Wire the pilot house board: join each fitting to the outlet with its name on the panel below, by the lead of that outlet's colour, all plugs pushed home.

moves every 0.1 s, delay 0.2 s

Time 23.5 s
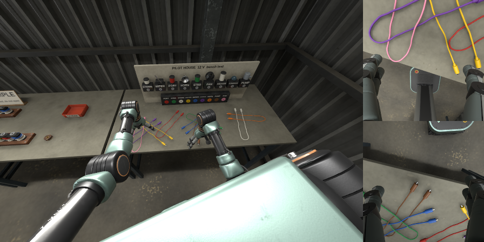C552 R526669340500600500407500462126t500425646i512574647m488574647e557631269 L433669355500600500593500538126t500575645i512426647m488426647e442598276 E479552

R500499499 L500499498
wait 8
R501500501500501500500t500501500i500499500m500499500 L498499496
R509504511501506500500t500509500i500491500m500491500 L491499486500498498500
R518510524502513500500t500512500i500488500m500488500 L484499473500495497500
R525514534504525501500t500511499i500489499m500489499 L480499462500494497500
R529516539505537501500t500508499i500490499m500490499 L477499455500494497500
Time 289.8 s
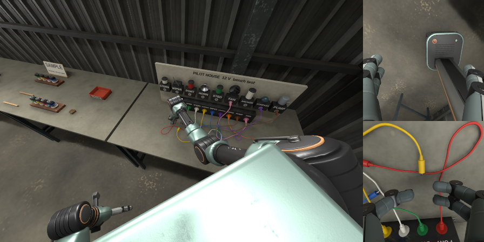C554 R492679376505599513406501534027t500478629i512521631m488521631e526617296 L423667241502600500593499537126t500575645i512426647m488426647e452622167 E474553

hold
hold
hold
hold
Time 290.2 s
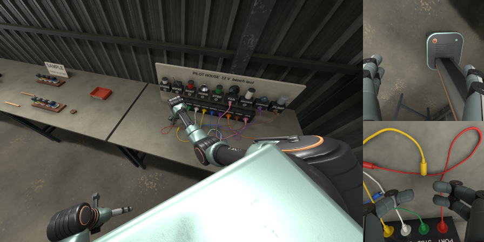C554 R491678377505599514406500534027t500478629i512521631m488521631e526618300 L423667243501600501593499537126t500575645i512426647m488426647e451622170 E474553

R500511498
R499523494499501501500
R499534492498502501500
R499538494498502501500
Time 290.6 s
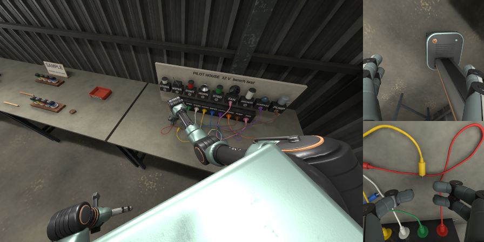C554 R491682376505599513406500534027t500478629i512521631m488521631e526618298 L423667242501600500593499537126t500575645i512426647m488426647e452622169 E474553

R499535496498502501500
R500525499
R501515499
R501507499
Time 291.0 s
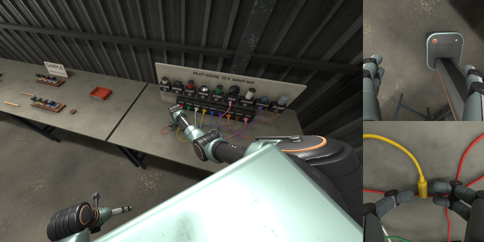C554 R490697374504599510407500537027t500478629i512521631m488521631e525616301 L423667242501600500593499537126t500575645i512426647m488426647e452622169 E474553

R500502499
hold
hold
Rt500504500i500497501m500496500
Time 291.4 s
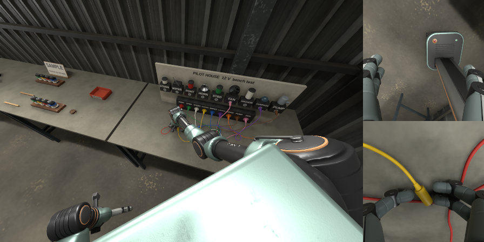C554 R490700375504599510407500537026t500478629i512521630m488521631e524614303 L423667242501600500593499537126t500575645i512426647m488426647e452622169 E474553

Ri500496501m500495500
Rt500504500i500496501m500495500
R502500498t500503500i500496501m500495500
Rt500498500i500496501m500500499
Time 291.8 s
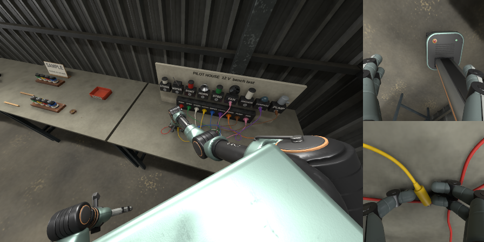C554 R490700374504599510407500537020t500481629i512518630m488518631e524614303 L423667242501600500593499537126t500575645i512426647m488426647e452622169 E474553

Ri500496501m500501500
Ri500495501
Ri500495500
Ri500495500
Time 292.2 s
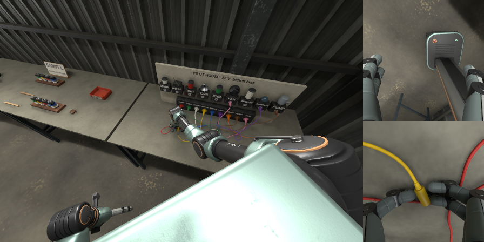C554 R490700374504599510407500537019t500480629i512513630m488517631e524614303 L423667242501600500593499537126t500575645i512426647m488426647e452622169 E474553

Ri500495500
Ri500496501
Ri500496501
Rt500512495i500495496m500492496
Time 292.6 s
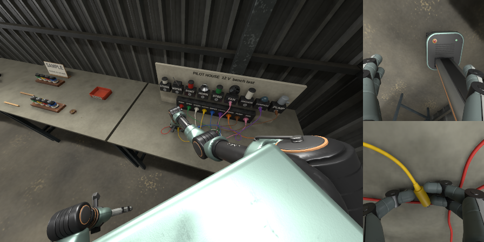C554 R490700374504599510407500537016t500479629i512508630m488517631e524614303 L423667242501600500593499537126t500575645i512426647m488426647e452622169 E474553

Rt500521488i500488491m500484491
Rt500526482i500483486m500480487
R501496500t500522484m500482489
R500491500t500523485i500479486m500481489
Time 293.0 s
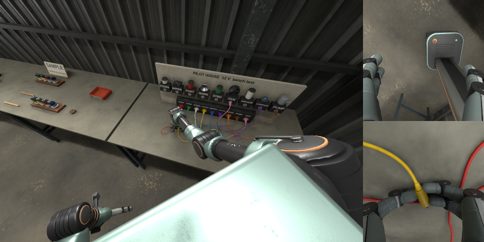C554 R490700374504599510407500537010t500484628i512507629m488514629e524615303 L423667242501600500593499537126t500575645i512426647m488426647e452622169 E474553

R500484500
R500479499t500522485
R500474499
R500471499i500478484
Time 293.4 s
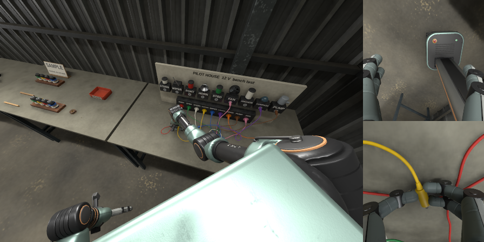C554 R491696374504599510407500537009t500485628i512508630m488513630e525616301 L423667242501600500593499537126t500575645i512426647m488426647e452622169 E474553

R501473499
R501477499
R500487499
R500495500
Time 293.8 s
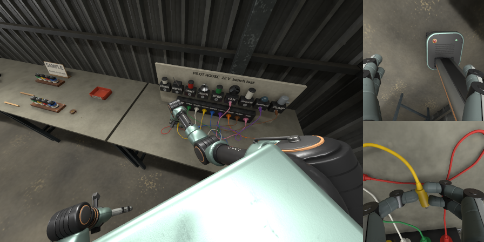C554 R491685374504599510407500537008t500485628i512507630m488513630e526618299 L423667242501600500593499537126t500575645i512426647m488426647e452622169 E474553

hold
hold
R511486500501499500500
R523472502501498500500
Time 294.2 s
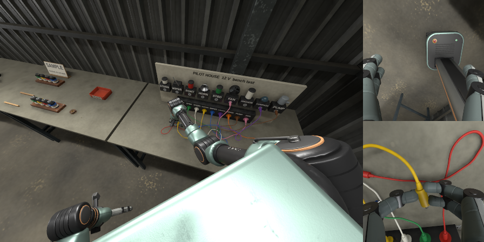C554 R490683374504599510407500537008t500485628i512507630m488513630e526618299 L423667242501600500593499537126t500575645i512426647m488426647e452622169 E474553

R538466504501497499500
R550464505502496499500i500478483
R556465506503495499500
R558466507503494499500
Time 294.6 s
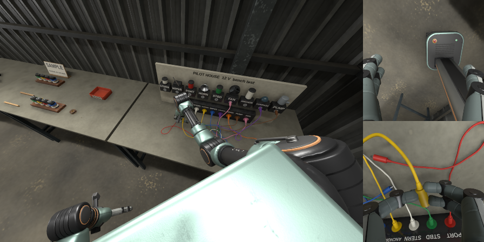C554 R502672376504599512406500534008t500485628i512507630m488513630e532620298 L423667242501600500593499537126t500575645i512426647m488426647e452622169 E474553

R559467507503494499500
R557468506503494499500
R556469506503495499500t500521486m500485491
R552471506502496499500t500518489i500480485m500488493
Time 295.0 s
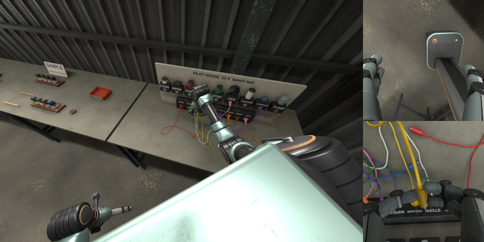C554 R526657379504598517403500526008t500485628i512508630m488511629e553621299 L423667242501600500593499537126t500575645i512426647m488426647e451622169 E474553

R544477505501497499500t500515491i500482487m500490494
R532484503501498500500
R517492501
hold
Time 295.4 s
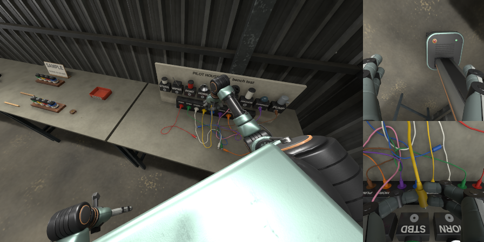C554 R546647383504598520402500520008t500485628i512508630m488512629e577614303 L423667242501600500593499537126t500575645i512426647m488426647e451622169 E474553

hold
hold
hold
hold
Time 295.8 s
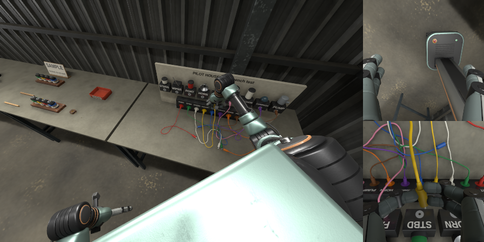C554 R549646383504598521402500520008t500484628i512507630m488512629e583611303 L423667242501600500593499537126t500575645i512426647m488426647e451622169 E474553

R500499498
R500499497
hold
Ri500482486m500490495
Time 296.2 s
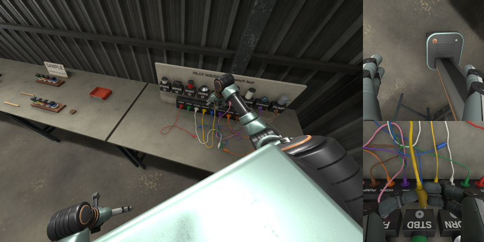C554 R549646383504598521402500520008t500484628i512507630m488512629e583611303 L423667242501600500593499537126t500575645i512426647m488426647e451622169 E474553

hold
hold
B500498495
B503491482
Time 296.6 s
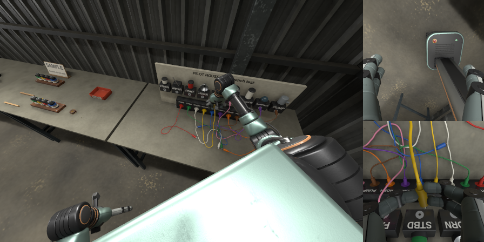C554 R549646383504598521402500520008t500484628i512507630m488512630e583611303 L423667242501600500593499537126t500575645i512426647m488426647e451622169 E474553

B506481464
B508472449
B508468442
B508470445
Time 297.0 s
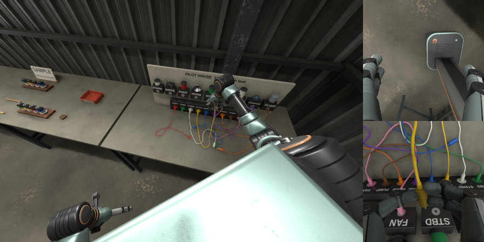C554 R550645383505598521402500520008t500484628i512507630m488512630e582611305 L424668243502600501593498537126t500575645i512426647m488426647e453622169 E474553

Rt500516491i500481485 B507475453
B504484469
hold
hold
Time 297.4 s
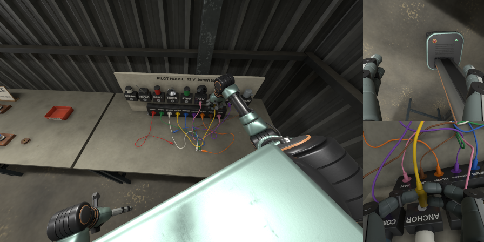C554 R549647382503598520402499520008t500484628i512507630m488512630e579611301 L422667241501600500593499537126t500575645i512426647m488426647e449622166 E474553

hold
R499499500500500499500
hold
hold
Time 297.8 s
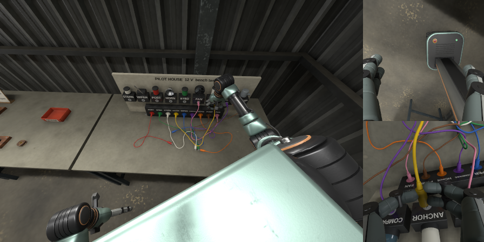C554 R550645383504598521402500520008t500484628i512507630m488512630e584611304 L423668243502600500593498537126t500575645i512426647m488426647e451622170 E474553

hold
hold
hold
hold
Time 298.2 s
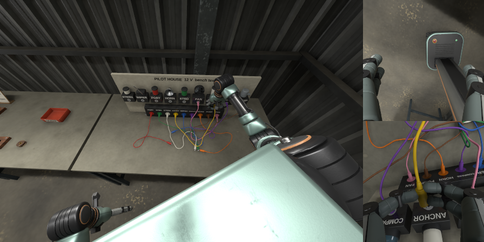C554 R549646382504598521402500520008t500484628i512507630m488512630e582611302 L423667242501600500593499537126t500575645i512426647m488426647e450622169 E474553

hold
Ri500481484m500491496
R502501502
R505507507498499501500
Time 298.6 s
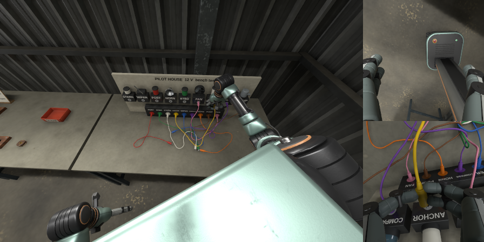C554 R549646383504598521402500520008t500484628i512507630m488512630e583611303 L423667242501600500593499537126t500575645i512426647m488426647e451622169 E474553

R506513511496499501500
R503515513495499501500
R500516512495499501500
R498516512495499501500
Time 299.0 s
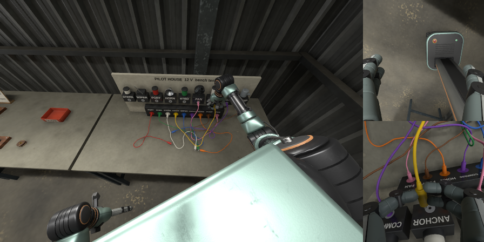C554 R551650386503599517402500519008t500484629i512507630m488512630e580611305 L423667242501600500593499537126t500575645i512426647m488426647e451622169 E474553

R499513511496499501500
R499506510498499500500
R500501509
R500498508
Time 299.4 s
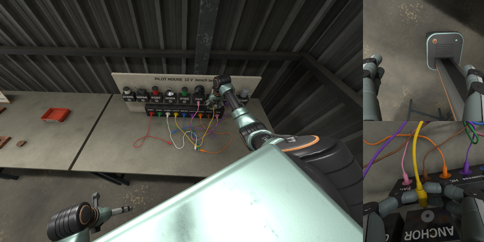C554 R551657392501600510402500517008t500484629i512507630m488512630e573610310 L423667242501600500593499537126t500575645i512426647m488426647e451622169 E474553

R501498508
R501498508t500515492i500480483
R500499507
R500498507
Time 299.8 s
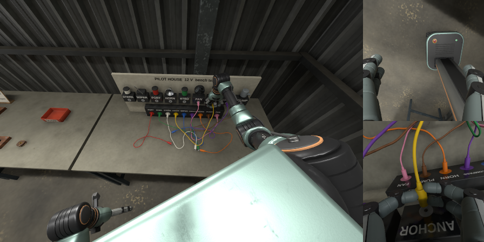C554 R551657396502600509401500517008t500484629i512507630m488512630e570608313 L423667242501600500593499537126t500575645i512426647m488426647e451622169 E474553

R500498508t500518490i500479481m500490495
R501498510t500520488i500478480m500488494
R501499511t500522486i500476478m500486492
R501498513m500485492
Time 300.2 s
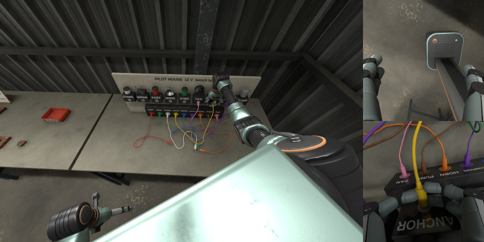C554 R551657399502600509401500517008t500484629i512507630m488511630e567607317 L423667243501600500593499537126t500575645i512426647m488426647e451622170 E474553

R501499514t500523483i500480486m500483488
hold
R501499512
R501499508
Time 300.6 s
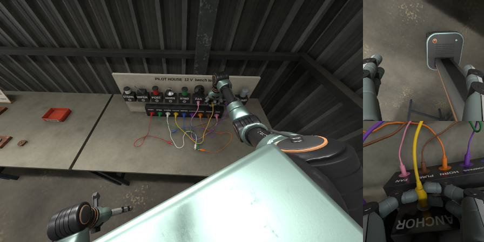C553 R551657401502599510401500515008t500485628i512508630m488511630e566606319 L423667243501600501593498537126t500575645i512426647m488426647e451622172 E474553

R500499505
R500499503
R500500502
R500500502
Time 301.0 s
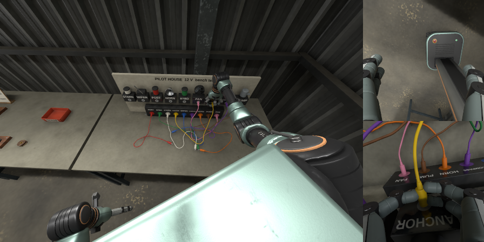C554 R551657400502599510401500515008t500485628i512508630m488511630e567607317 L423667243501600500593499537126t500575645i512426647m488426647e451622170 E474553

hold
hold
R500499505
R500498509
R501498512
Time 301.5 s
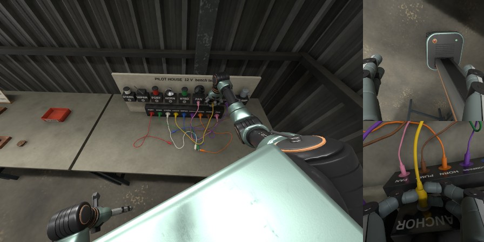C554 R551657399501599510401500515008t500485628i512508630m488511630e567607316 L423667243501600500593499537126t500575645i512426647m488426647e451622170 E474553

R501498515
R501498518
R501498520
R501497520
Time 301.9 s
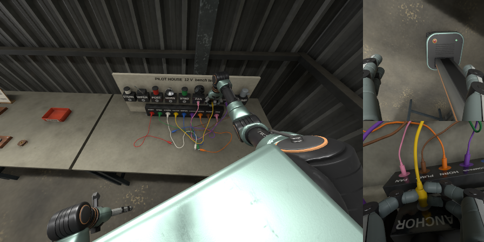C553 R551657401501600510401500515008t500485628i512508630m488511630e566606320 L423667243501600501593498537126t500575645i512426647m488426647e451622172 E474553

R501497519
R501498514
R501499508
R500499504
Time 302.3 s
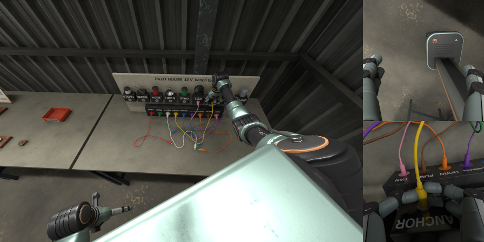C553 R551657402501599510401500513008t500485628i512508630m488511630e565606321 L423667244501600501593498537126t500575645i512426647m488426647e451622173 E474553

R500499501
R500500501
hold
hold
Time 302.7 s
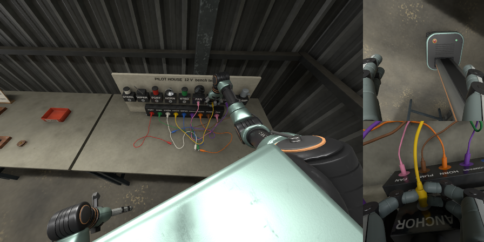C554 R551657399501599511401500514008t500485628i512508630m488511630e568607316 L423667243501600500593499537126t500575645i512426647m488426647e451622170 E474553

Rt500512492i500489493m500491494
Rt500499500i500499500m500499500
Rt500498500i500501500m500501500
Rt500498500i500502500m500503500
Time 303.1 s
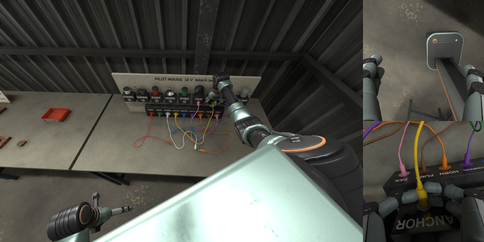C554 R551657399501599511401500515008t500485628i512508631m488511630e568607316 L423667243501600500593499537126t500575645i512426647m488426647e451622170 E474553

Rt500497500i500503500m500504500
Rt500493501i500511500m500509500
R499499502i500513499m500511500
Rt500498500i500509499m500511500
